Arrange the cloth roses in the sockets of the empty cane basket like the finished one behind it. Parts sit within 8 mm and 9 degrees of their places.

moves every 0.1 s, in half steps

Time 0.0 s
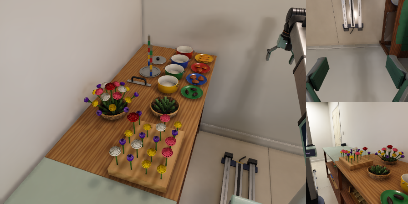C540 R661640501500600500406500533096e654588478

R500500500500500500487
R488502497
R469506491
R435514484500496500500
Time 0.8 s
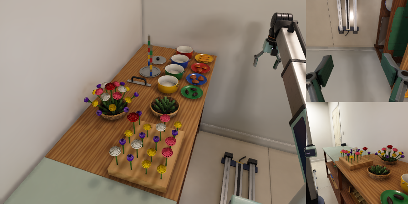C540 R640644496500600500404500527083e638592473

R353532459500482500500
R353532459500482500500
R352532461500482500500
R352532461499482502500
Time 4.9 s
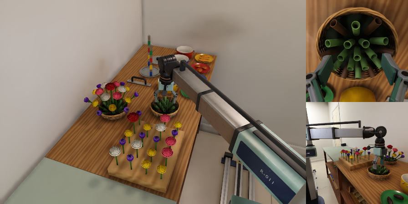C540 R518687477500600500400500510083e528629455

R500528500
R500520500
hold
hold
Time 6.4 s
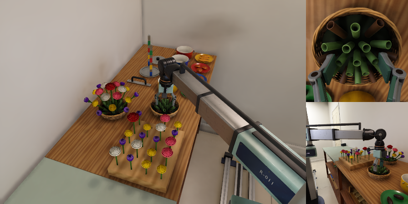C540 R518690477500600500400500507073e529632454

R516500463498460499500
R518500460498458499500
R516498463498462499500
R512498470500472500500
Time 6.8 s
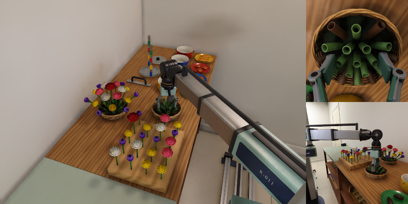C540 R520690472500600500401500487074e531632449

R509496482500482500500
hold
R501496498
hold
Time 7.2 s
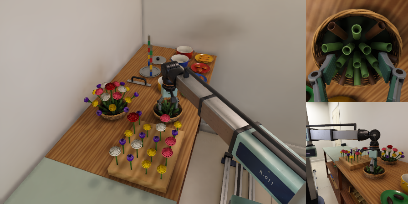C540 R521690470500600500402500479073e532633447

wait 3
R500494500
R498492499
hold
hold
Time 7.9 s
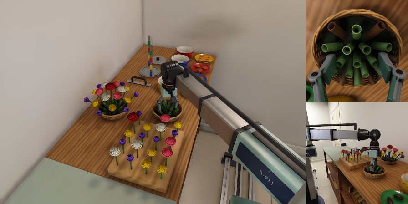C540 R521690470500600500402500479073e532632447

hold
hold
R501496498500500500510
R501496498500500500507
hold
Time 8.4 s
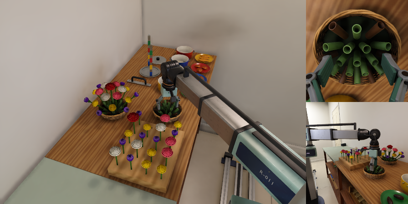C540 R521689469500600500402500479083e532632447

hold
R500490500
R500468500
R493444492
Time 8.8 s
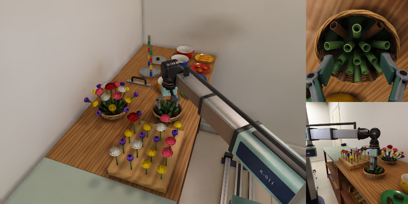C540 R521687469500600500402500479080e532631447

R479424479
R459414456500498500500
R440414435500496500500
R428418420
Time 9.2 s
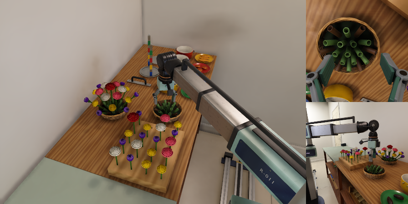C540 R515674463500600500402500478080e528620442

R419424411500494500500
R416430408500494500500
R413434406500494500500
R412436403500494500500
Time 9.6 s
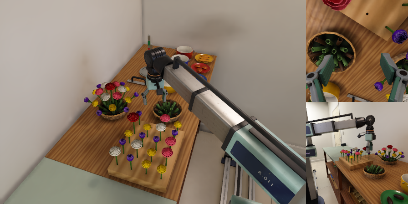C540 R503664450500600500403500475080e517610429

R410440402
R425452416498496499500
R451470445
hold
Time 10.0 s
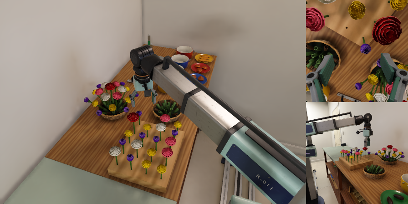C540 R491656437501600500404501473080e506603418

hold
hold
hold
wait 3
R500504500
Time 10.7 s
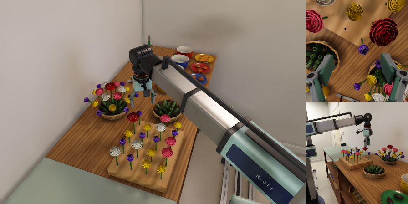C540 R490656436500600500404500473080e505603417

hold
hold
hold
hold
R477494471500498500484
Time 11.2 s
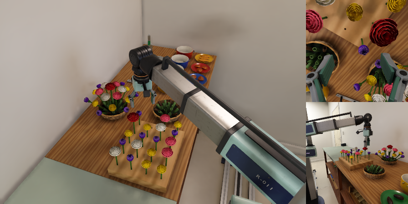C540 R490656436500600500404500473080e505603417

R454490444500496500500
R440498426
R445514431
R463540453
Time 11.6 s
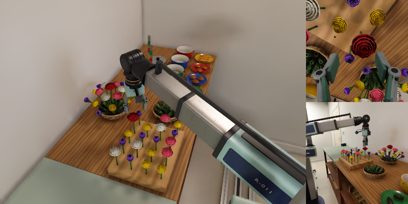C540 R483656427501600500404500471064e499603409

R479556474
R491558491
R496550498
R498532499
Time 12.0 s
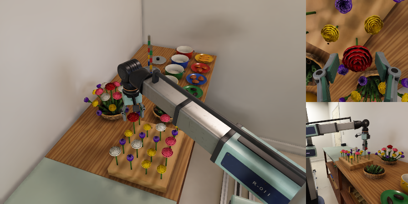C540 R480665424501600500404500471064e497610406

hold
hold
R500502500
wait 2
R500500500500500500468
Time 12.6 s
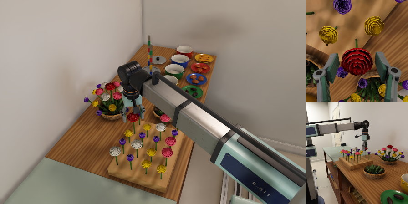C540 R480666424500600500404500471064e497612406

hold
hold
hold
hold
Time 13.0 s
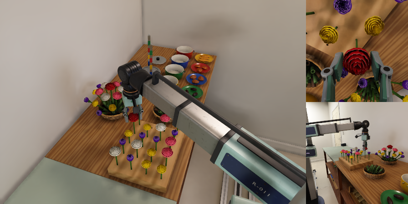C540 R480666424500600500404500471045e497612406

R500502500
hold
hold
hold
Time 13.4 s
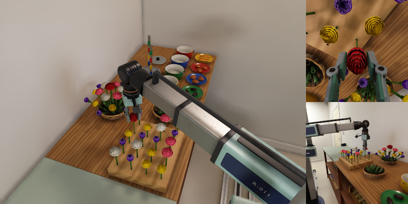C540 R480666424501600500404501471034e497611406

hold
R497486501
R497464501
R499432502
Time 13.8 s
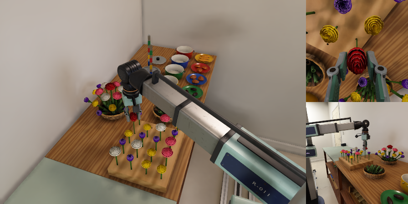C540 R480664424501600500404500471034e497610406

R505408504
R521406517
R542416532
R567436555
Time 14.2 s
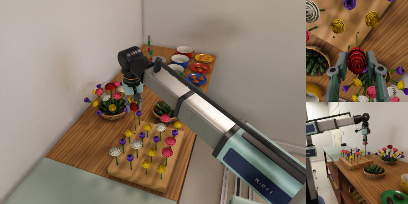C540 R482651426500600500404500471033e499598408

R584452574499500502500
R592466590
R594476599
R593482606
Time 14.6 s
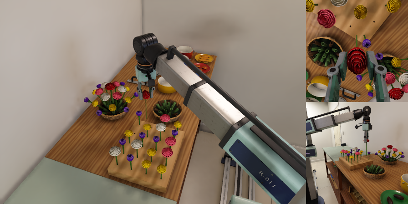C540 R496644438499600499404499471034e511593419

R591486609
R590490611502500501500
R588496610
R582506605
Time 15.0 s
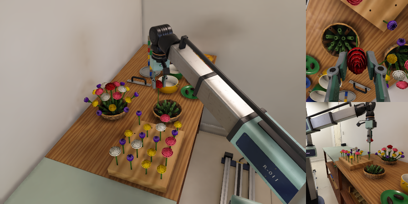C540 R509642455499600500404499471034e522591434

R575518597
R557530575
R540538551
R523532527
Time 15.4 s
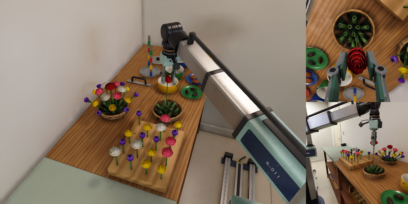C540 R519646468499600500404498471034e531594446

hold
hold
hold
hold
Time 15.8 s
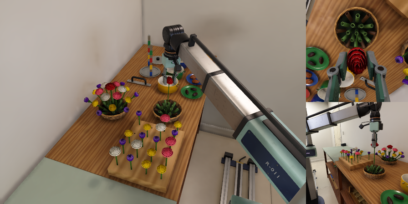C540 R521648470499600500404499471034e532596447

R499514502
R498528504
R498538504
R499542502
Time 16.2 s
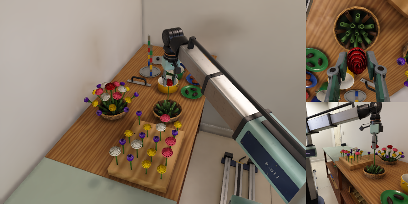C540 R521652470499600500404499471034e532599448

R500542500
R500542500
R500540500
R500534500
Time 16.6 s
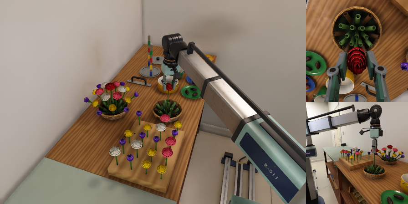C540 R521659470499600500404499471034e532604448

R500526500
hold
hold
hold
R500500500500500500527
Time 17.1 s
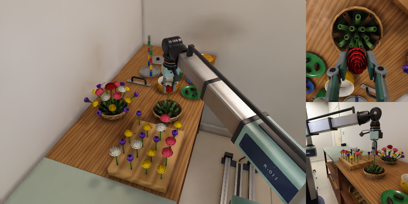C540 R521661470499600500404499471034e532607448

hold
hold
hold
hold
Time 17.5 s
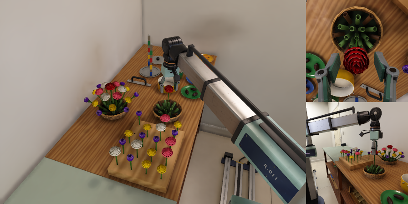C540 R521661470499600500404499471061e532607448

hold
R500496500
R500476500
R500454496
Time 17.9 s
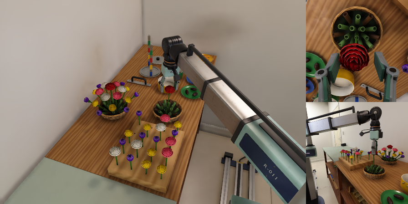C540 R521660470499600500404499471061e532606448

R499440479
R498440454
R494454417
R493472383
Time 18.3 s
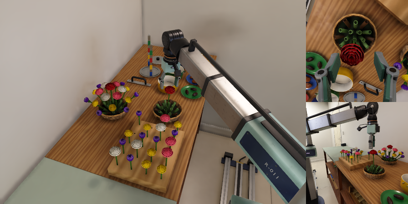C540 R520651463499600500404499471061e532599442

R492490358
R493500347
R491508342
R491512342
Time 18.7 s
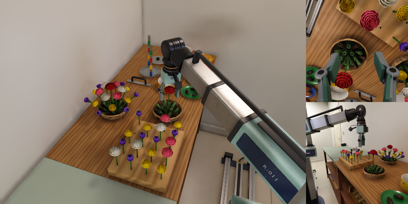C540 R519651439499600501404499471061e532598421

R491514342498500499500
R491516342
R491516342
R491516342
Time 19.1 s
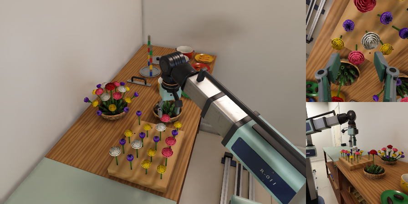C540 R517653418499600500404499471061e532601398

R490520344
R491524346
R491534355
R493546369499500497500
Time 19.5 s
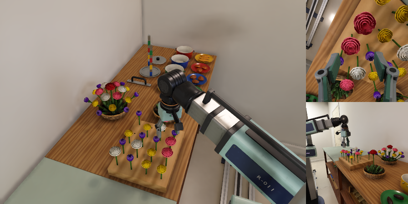C540 R516657391499600500404500471061e532604375

R494560403
R497572438
R499568470
R499556488499500502500
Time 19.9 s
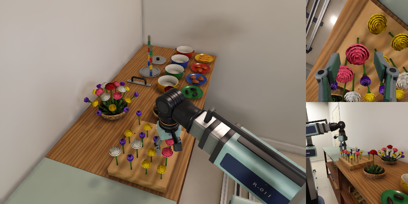C540 R515666382501600500404501471061e533613364

R500536496
hold
hold
hold
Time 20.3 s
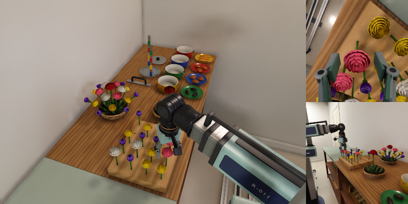C540 R515671381500600500404500471061e533616364

hold
R500500500500500500466
hold
hold
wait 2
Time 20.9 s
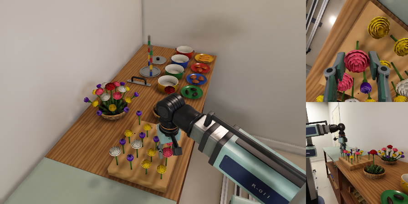C540 R515671381500600500404500471039e533616364

hold
hold
hold
R500502500500500500495
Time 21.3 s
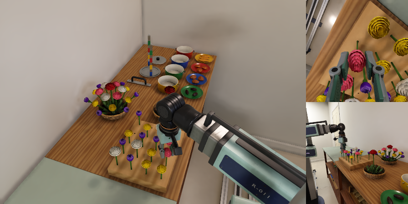C540 R515670381500600500404500471029e533616364

hold
hold
hold
R500504500500500500490
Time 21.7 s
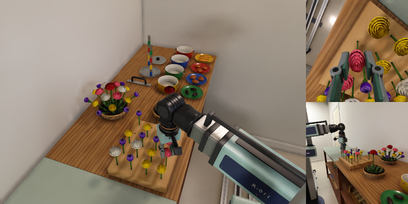C540 R515670381500600500404500471026e533616364

R500504500500500500490
R500504500500500500505
hold
hold
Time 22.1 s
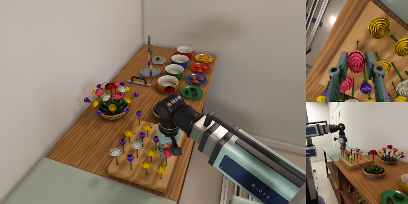C540 R515671381500600500404500471031e533616364

R500500500500500500496
R500498500500500500494
R500500500500500500497
R500500500
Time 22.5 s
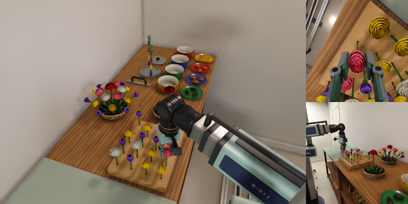C540 R515671381500600500404500471027e533616364

hold
hold
hold
hold
R500476500
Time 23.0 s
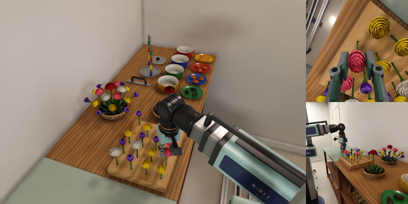C540 R515671381500600500404500471029e533617364

R499450502
R496416503500498500500
R493392510502496501500
R483380530504486502500
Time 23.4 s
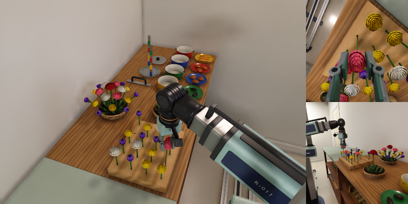C540 R515658382500600500405500470029e532608364

R474378552506476505500
R476386575510464507500
R490398593512456508500
R515414605514452507500
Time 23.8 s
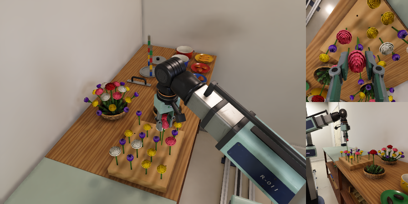C540 R512641393496600505412499453029e530593371

R538430612515450505500
R554450618517450506500
R563468622518450504500
R563488627518452504500
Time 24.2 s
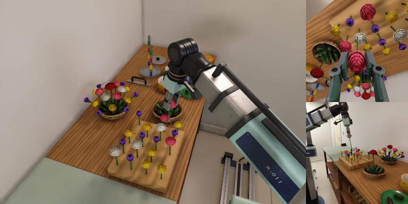C540 R518633408491599510425500434029e537586384

R561504630519452503500
R555522629519452503500
R548536628520452501500
R542550628521452502500
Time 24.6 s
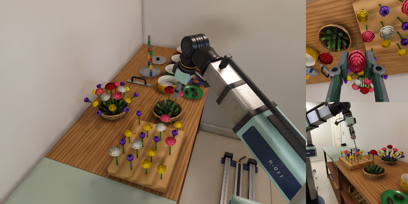C540 R528636431485597517447507415029e547588398

R537560625522452500500
R530570620522454500500
R524578610521458499500
R515578588516470499500
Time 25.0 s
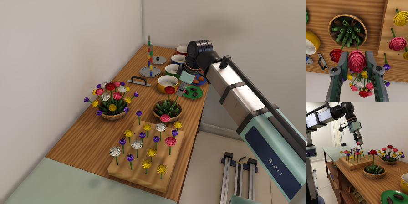C540 R532645447480595523466515407029e553597412

R506572565512480499500
R501550538
hold
hold
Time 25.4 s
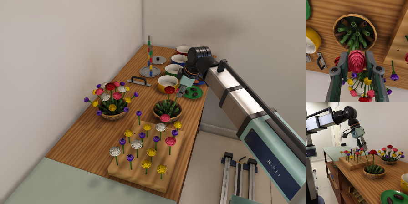C540 R533655456478594526475520405029e554605418

hold
hold
R498516504
R495530506
R494538508
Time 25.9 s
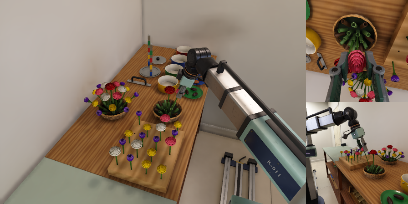C540 R533657456479594526475520405029e554607418

R491540509
R493538510
R491540509
R493538510
